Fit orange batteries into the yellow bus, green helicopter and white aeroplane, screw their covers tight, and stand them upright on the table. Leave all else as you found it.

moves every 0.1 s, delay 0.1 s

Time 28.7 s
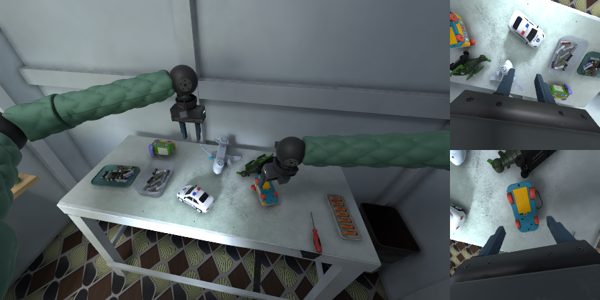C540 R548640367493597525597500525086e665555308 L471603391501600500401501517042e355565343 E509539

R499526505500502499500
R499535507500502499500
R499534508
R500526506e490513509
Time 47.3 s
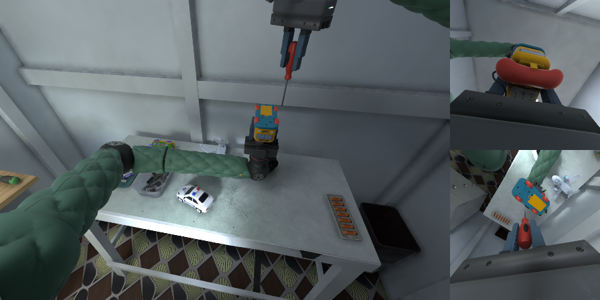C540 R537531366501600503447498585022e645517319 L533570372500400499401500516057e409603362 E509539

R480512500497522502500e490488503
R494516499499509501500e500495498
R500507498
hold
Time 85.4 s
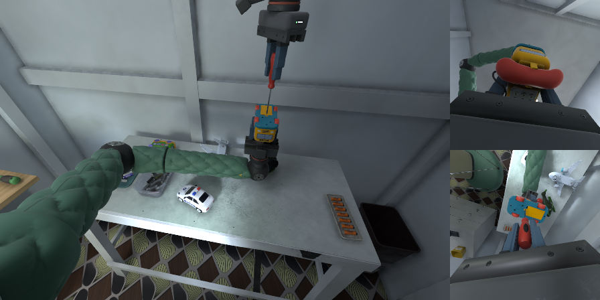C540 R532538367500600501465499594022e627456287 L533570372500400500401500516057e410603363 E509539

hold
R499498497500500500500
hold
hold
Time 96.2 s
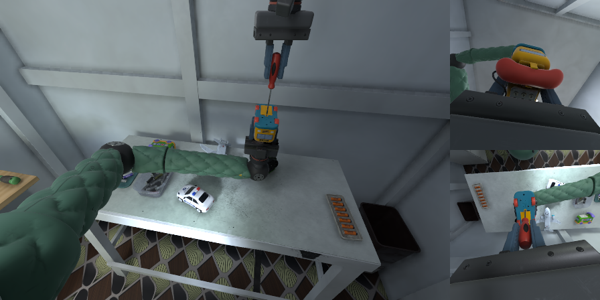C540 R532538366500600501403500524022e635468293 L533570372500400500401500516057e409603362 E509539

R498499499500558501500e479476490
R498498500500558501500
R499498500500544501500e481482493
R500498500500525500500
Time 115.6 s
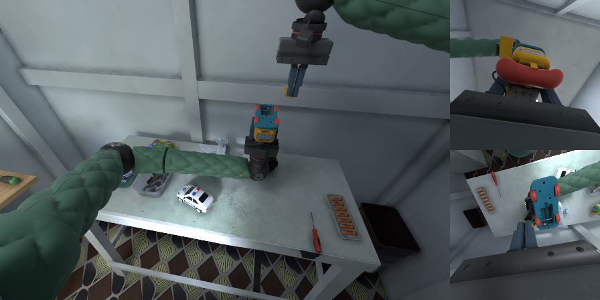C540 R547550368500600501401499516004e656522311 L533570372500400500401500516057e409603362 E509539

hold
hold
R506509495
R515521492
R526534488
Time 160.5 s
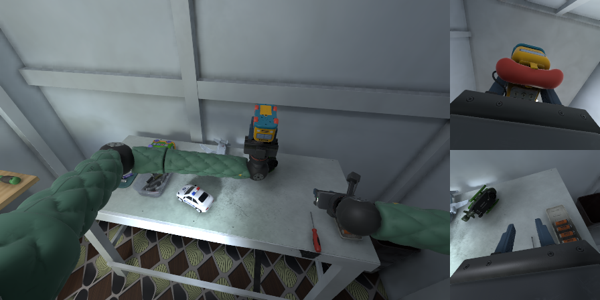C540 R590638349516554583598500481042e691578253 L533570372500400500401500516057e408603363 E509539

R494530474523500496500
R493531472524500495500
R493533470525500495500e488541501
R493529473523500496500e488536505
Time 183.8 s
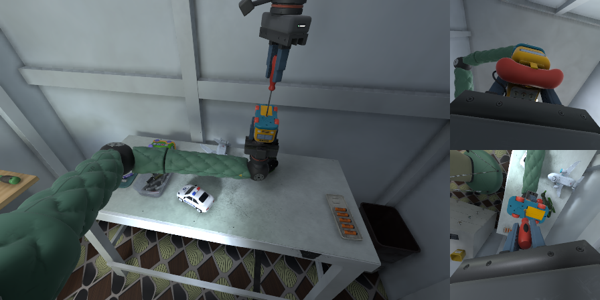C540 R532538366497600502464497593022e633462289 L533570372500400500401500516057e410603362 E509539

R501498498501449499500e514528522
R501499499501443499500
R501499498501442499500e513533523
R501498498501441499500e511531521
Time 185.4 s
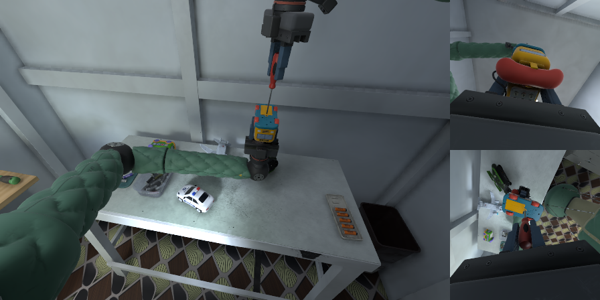C540 R533538367497600501555503416022e646504313 L533570372500400500401500516057e409603362 E509539

R498499499502444499500e497523514
R498499498501445499500
R498498499501445499500e496522513
R498498499502444499500
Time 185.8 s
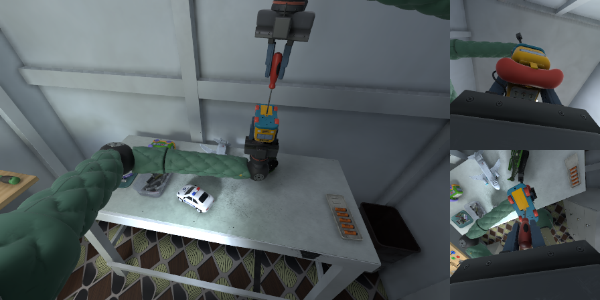C540 R533538367497600501599503484022e646513317 L533570372500400500401500516057e409603362 E509539

R498498498502448499500e496519511
R499499498501463499500e498510506
R499499498500481500500e498501502
R499499498500493500500
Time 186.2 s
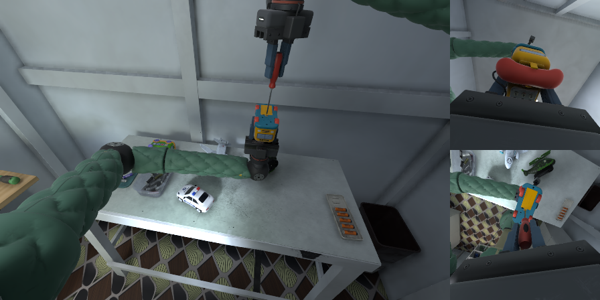C540 R533538367498600502589501546022e645515319 L533570372500400500401500516057e409603362 E509539

hold
hold
R499502500500502500500
R499506500500508500500
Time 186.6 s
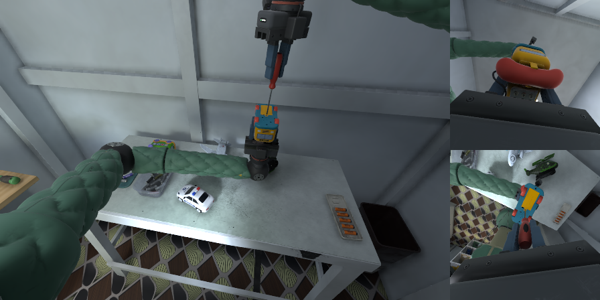C540 R533538367497600501587502549022e645516319 L533570372500400500401500516057e409603362 E509539

R499505499500527501500e501498498
R500501498499546501500e502489494
R500499498499555501500
R500500498499556501500e500487494
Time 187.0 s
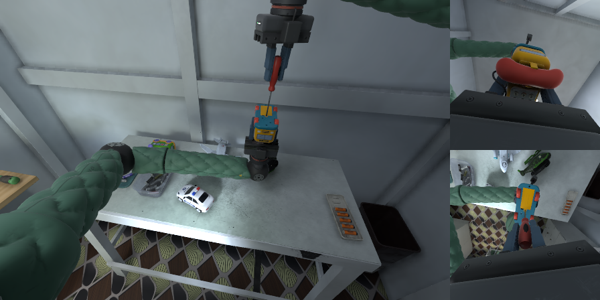C540 R533540367497600501600503504022e646511316 L533571372500400500401500516057e409603362 E509539

R500501499499557501500
R500500499499557501500e499485493
R500500498499556501500
R499500498499556501500e498483493
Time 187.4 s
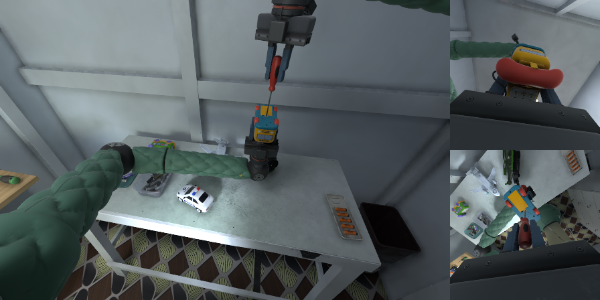C540 R533539367497600502569503428022e647503311 L533570372500400500401500516057e409603362 E509539

R499500498499556501500
R499500497499556501500e496482492
R499501497499556501500
R499500498498559501500e494481492
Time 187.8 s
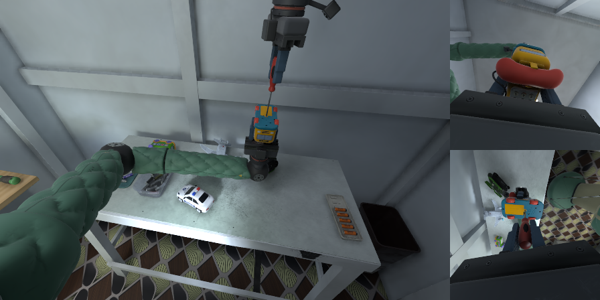C540 R533540366497600502493502400022e646494306 L533571372500400500401500516057e409604362 E509539

R498500498498559501500
R498500497499558500500e491480493
R498501497499559501500e490478492
R498500498498559501500
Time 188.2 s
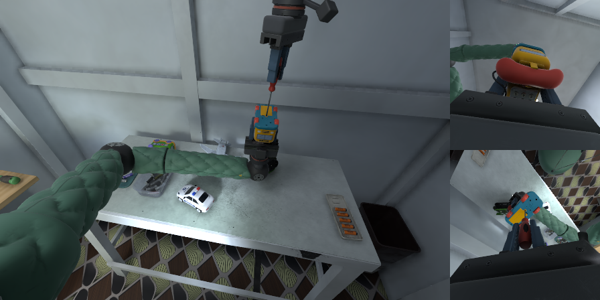C540 R533540366497600502418499442022e644483300 L533571372500400499401500516057e409603362 E509539

R498500498498558501500e487479493
R498501499498558501500e485477491
R497500498499558501500
R497500498499558501500e483477492
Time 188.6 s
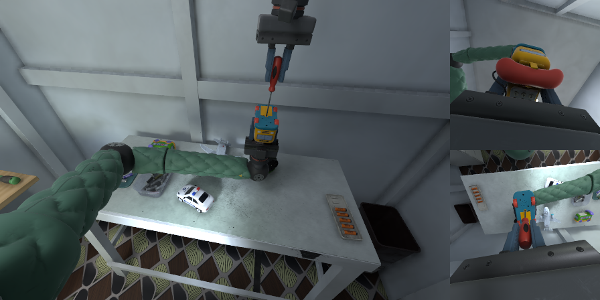C540 R533540366497600501403497525022e639472295 L533571372500400499401500516057e409604362 E509539

R498500499498559501500e480474490
R498500499498558501500
R498498499499546501500e482481494
R499494499500522500500
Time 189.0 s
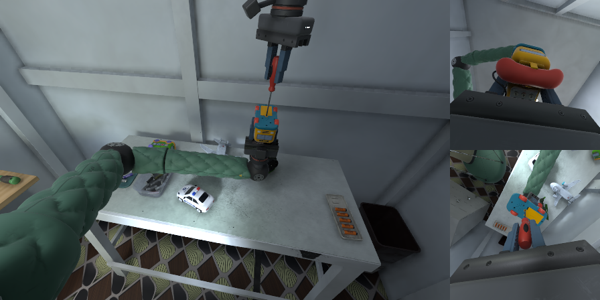C540 R532540366497600502456497590022e632460288 L533570372500400499401500516057e409603362 E509539

R500493499500492500500
R500495498501464500500e511523518
R501498498501447499500e515531523
R501498498502442499500e515532523
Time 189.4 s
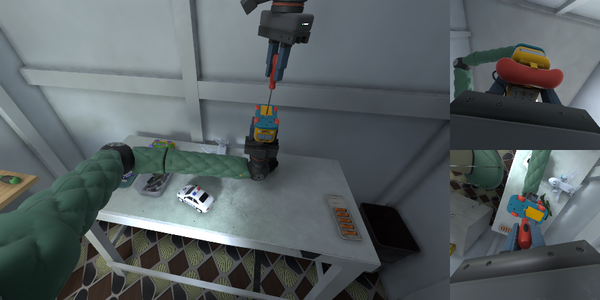C540 R532538366497600502436497577022e636466291 L533570372500400500401500516057e410604362 E509539

R501498498502441499500
R500498498502441499500e512532523
R500499498501441498500
R500499498501442498500e507529521
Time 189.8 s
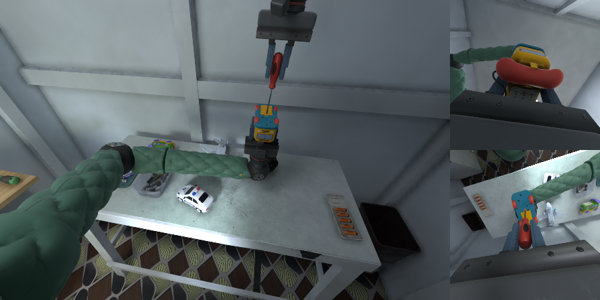C540 R533538366497600502400497501022e642478298 L533570372500400500401500516057e409603362 E509539

R500499499502441499500e507529519
R500498500502441499500
R500499500502441499500e504529519
R500499500502441499500
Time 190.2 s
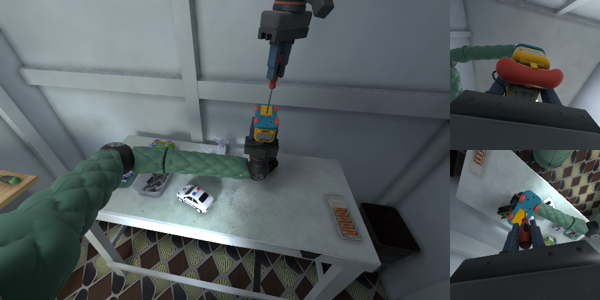C540 R533538366497600502437500423022e645489304 L533570372500400500401500516057e409603362 E509539

R499498499502442499500e502526517
R499499500502442498500
R499499500502442498500e498524517
R498499500501443499500
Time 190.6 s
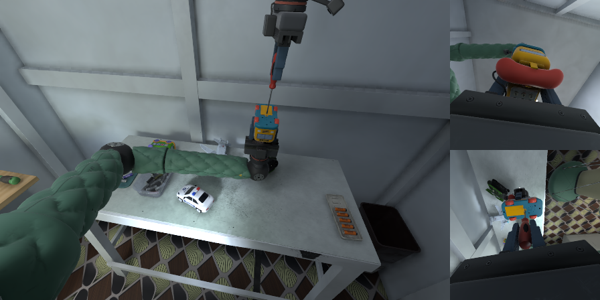C540 R534538366497600502519503402022e647499310 L533570372500400500401500516057e409604362 E509539

R498498500501445499500e498523515
R498499500502444499500
R498498499502445499500e497522514
R498499498502444499500
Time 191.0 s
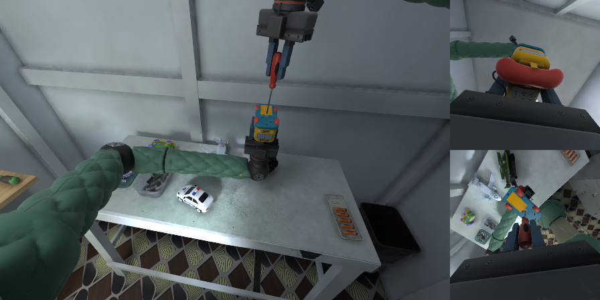C540 R533538367497600502585504448022e647507314 L533570372500400500401500516057e409603362 E509539

R498498499502444499500e497522513
R497499499502445499500
R498499498501449499500e496520512
R498499498501465499500
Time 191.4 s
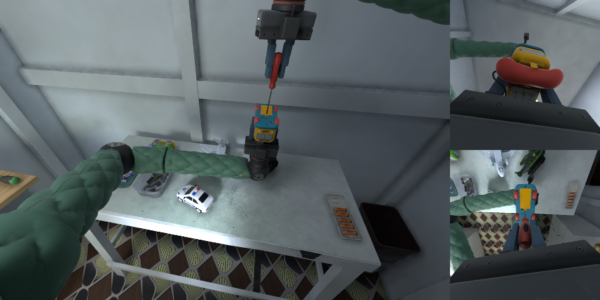C540 R533538367497600502596503527022e646515319 L533570372500400500401500516057e409603362 E509539

R499498499501483499500
R499499498500494500500
hold
R499498499
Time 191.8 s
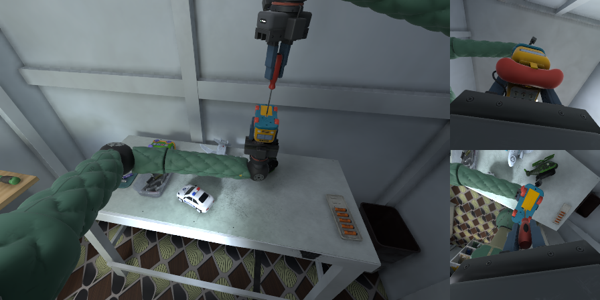C540 R533538367497600502587502550022e646517319 L533570372500400500401500516057e409603362 E509539

hold
hold
R499499499
R499502498501503500500
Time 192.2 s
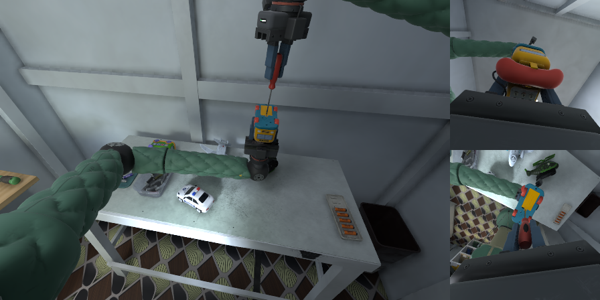C540 R533538367497600501587502550022e645517319 L533570372500400500401500516057e409603362 E509539

R499506498501509500500
R500504499500527500500e500496498
R500502499499545500500e500488495
R500501499498554501500
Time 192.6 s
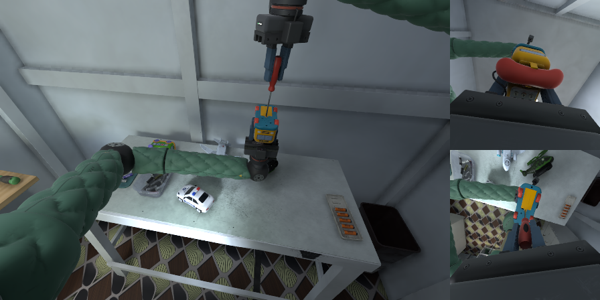C540 R533539367497600502599502514022e646513317 L533571372500400500401500516057e409604362 E509539

R500501498498556501500e501488494
R500501498499556501500
R500501498499557501500e499485493
R500501498498556501500
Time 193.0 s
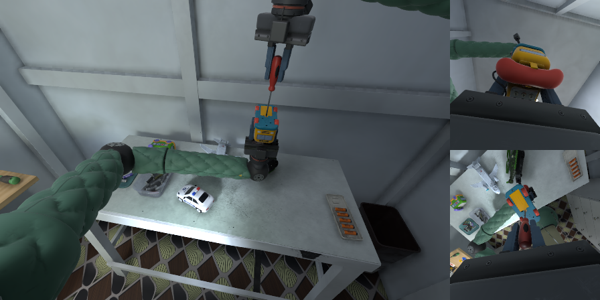C540 R533539367497600503577504436022e647506313 L533571372500400499401500516057e409604362 E509539

R500501498498557501500e498485494
R499501498498556501500
R499501497499556501500e496483493
R499502497499557501500
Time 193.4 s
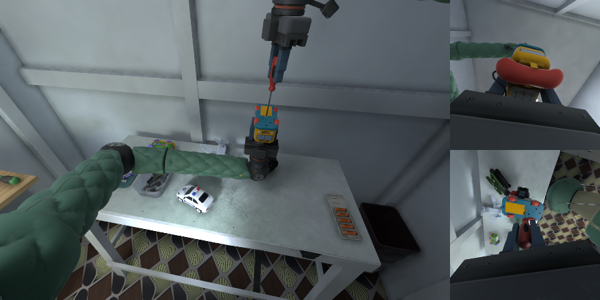C540 R533539366497600502503502400022e646497308 L533571372500400499401500516057e409604362 E509539

R498501497498557501500e495482493
R498501498498560501500
R498501498499561501500e493480492
R498502498499559502500e492480492
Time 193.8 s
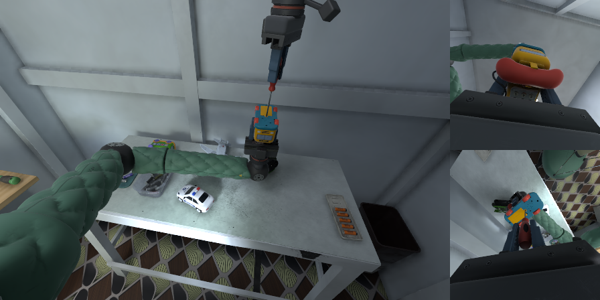C540 R533539366498600502426500432022e645488303 L533571372500400499401500516057e409604362 E509539

R498501498499560502500
R497501498499559501500e489479492
R497501498499559501500
R497501499499560501500e486477490
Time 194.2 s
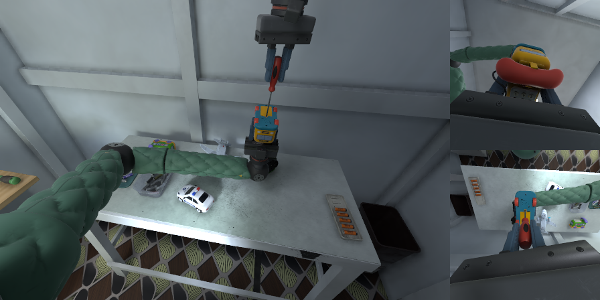C540 R533539366498600502401498514022e641477298 L533571372500400500401500516057e409604362 E509539

R498501499499560502500e484476490
R498501499499559502500
R498501499499559501500e481476491
R499499500499545501500
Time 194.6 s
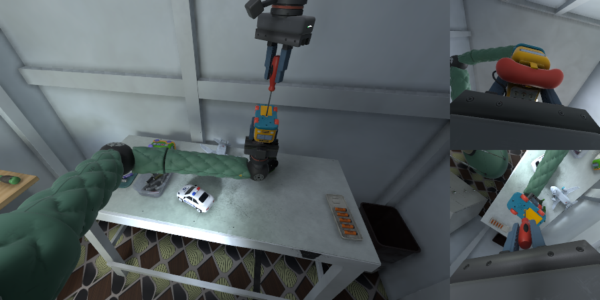C540 R532539366497600502447497585022e634465291 L533571372500400499401500516057e409604362 E509539

R499495499500523500500
R500494499501494500500e500505507
R500495498501465499500e508519516
R501498498501448499500e514529522
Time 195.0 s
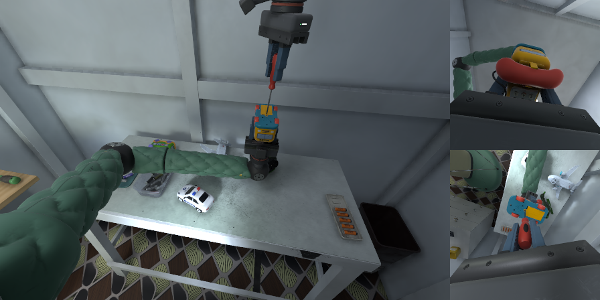C540 R532538366498600502444497583022e635465291 L533570372500400500401500516057e410603362 E509539

R501499499501443499500
R501499498501442499500e512531522
R501499498502441498500
R500498498502442498500e509530520
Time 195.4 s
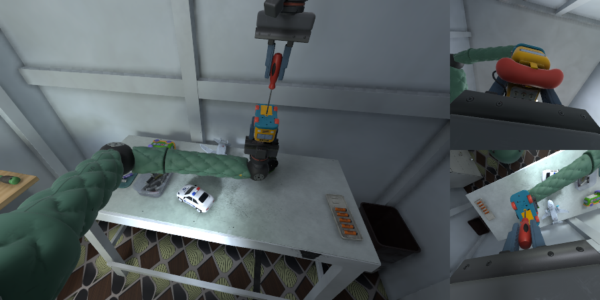C540 R533538366497600502401497510022e641477297 L533570372500400500401500516057e409603362 E509539

R499498498501442498500e507529520
R500499499501442499500e506529520
R500499500501442499500
R500499500502442499500e504528518
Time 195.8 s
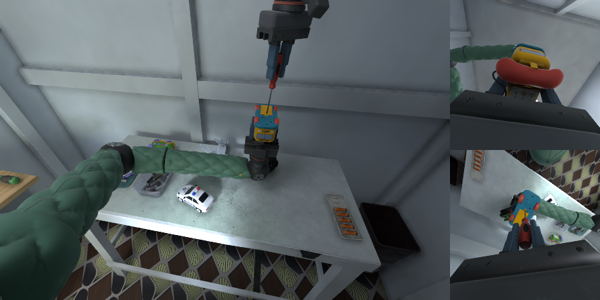C540 R533538366497600502428499430022e645488304 L533570372500400500401500516057e409603362 E509539

R500499500502442498500
R499498499502442498500e501525517
R498499499501442498500
R498499500501445499500e500524515
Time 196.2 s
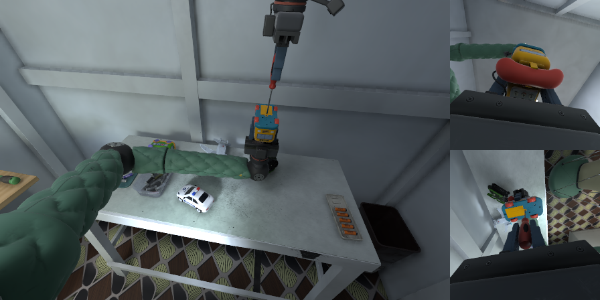C540 R533538366498600502506502400022e646498309 L533570372500400500401500516057e409603362 E509539

R498499500501444499500
R499498500502445499500e498523514
R498499500502445499500
R498498499502444498500e497522514
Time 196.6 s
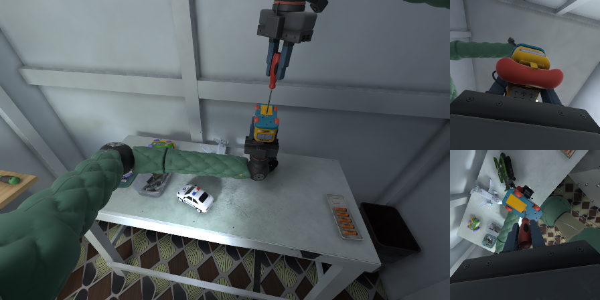C540 R533538367497600502578504438022e647507314 L533570372500400500401500516057e409603362 E509539

R498499499502445498500
R498499498501444499500e496521513
R498499498501444499500
R498498499502448499500e496520511
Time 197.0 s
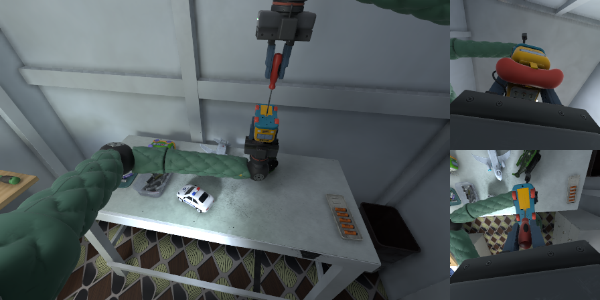C540 R533538367497600502599502517022e646515318 L533570372500400500401500516057e409603362 E509539

R498499499501464499500
R499498498500482499500
R499498498500493500500
hold
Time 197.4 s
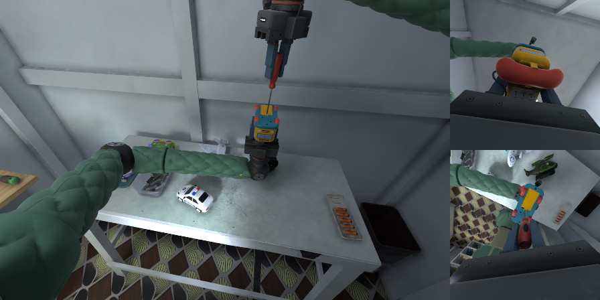C540 R533538367497600502587501550022e645517320 L533570372500400500401500516057e409603362 E509539

hold
R499503499500503500500
R499506500499509500500
R500504500499528501500e501499499
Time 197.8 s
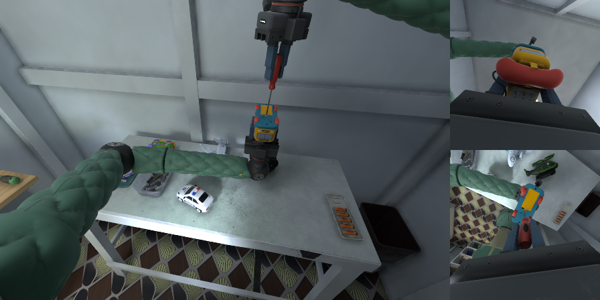C540 R533539367497600502589502545022e645518320 L533570372500400500401500516057e409603362 E509539

R500502499499546501500e502490495
R500500498499555501500
R500500498498556501500e501487494
R500500499498556501500
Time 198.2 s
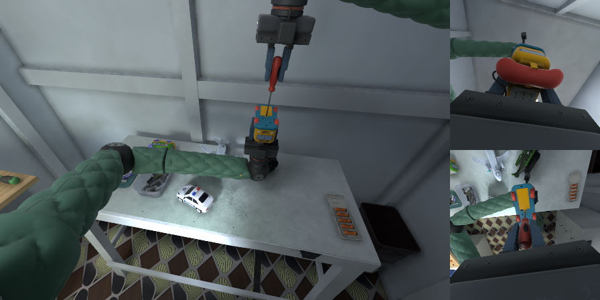C540 R533540367497600501596503472022e647512316 L533571372500400499401500516057e409604362 E509539

R500500499499557501500e500485493
R500501498499556501500
R500500498499555501500e499486493
R500500498498556501500e497483492
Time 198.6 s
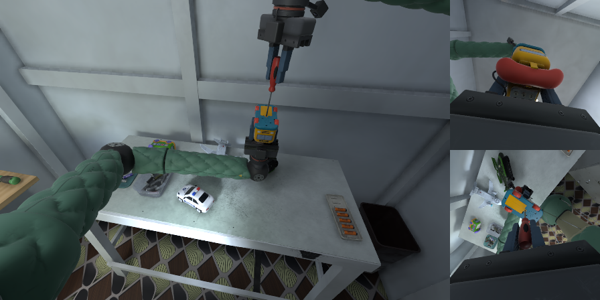C540 R534540367497600502543503410022e647503311 L533571372500400500401500516057e409604362 E509539

R499500497498555501500
R499500497499555500500e496484494
R499500498498556500500e495481493
R498500498498556501500
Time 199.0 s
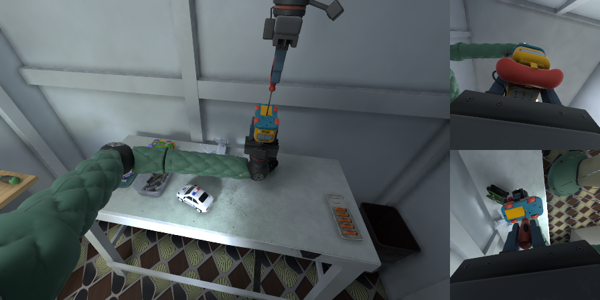C540 R534540366497600501463500407022e646494307 L533570372500400499401500516057e409603362 E509539

R498501497498558500500e493481493
R498501497498559500500
R498500498498559501500e491479492
R498500498498559501500
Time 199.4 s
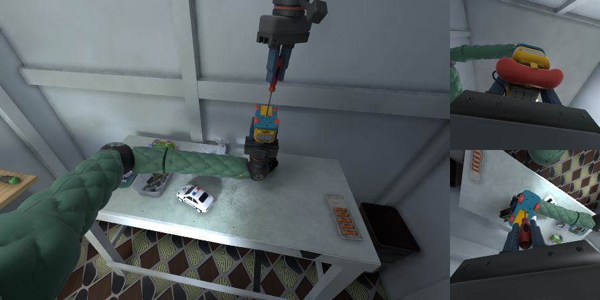C540 R533540366496600501405497470022e644484301 L533571372500400499401500516057e409603362 E509539

R497500498498558500500e487478493
R497501499498559500500e485476492
R497500499498559501500
R498500499499559501500e484477491
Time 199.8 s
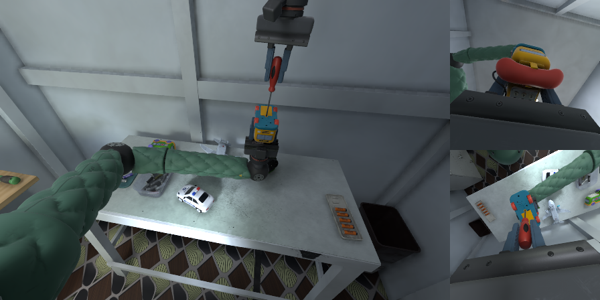C540 R533540366497600501415497553022e639473295 L533571372500400499401500516057e409604362 E509539

R498500499498559501500e481474490
R498498499499548501500
R499494499500524500500
R500493499500495500500
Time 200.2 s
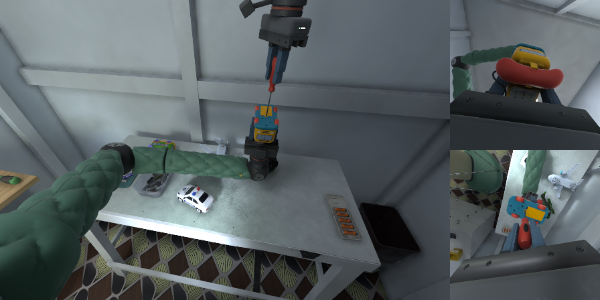C540 R532539366497600502466497594022e634463290 L533570372500400500401500516057e410604362 E509539

R500495498501467500500e508520516
R501498498501448499500e512528520
R501499498502443499500
R501498498502441499500e512532522
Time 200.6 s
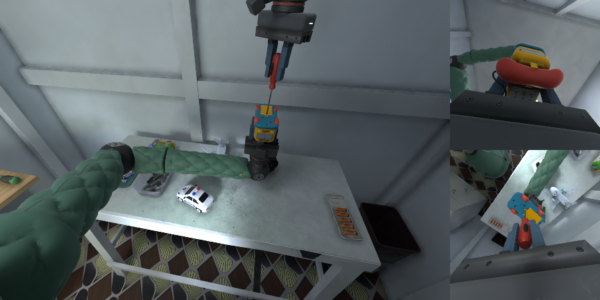C540 R533538366497600502416496554022e639472295 L533570372500400500401500516057e409603362 E509539

R501498498502441499500
R500498498502442499500e508529521
R500499499502441499500
R500499499502442499500e505528519
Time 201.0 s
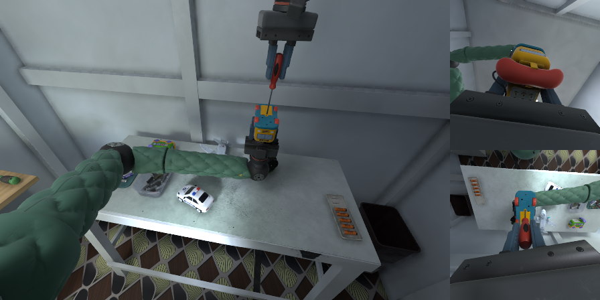C540 R533538366497600502404497470022e644484301 L533570372500400500401500516057e409604362 E509539

R500500499502441499500
R500498500502442498500e502527518
R499498500502441498500e501526518
R498498500502441499500e500525517
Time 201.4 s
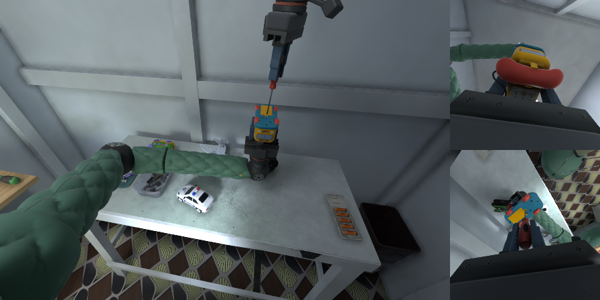C540 R534538366497600502463501407022e646494307 L533570372500400500401500516057e409603362 E509539

R499499500501444499500
R499499500502444499500e499525516
R498499500502444499500
R498499499502445499500e498523514
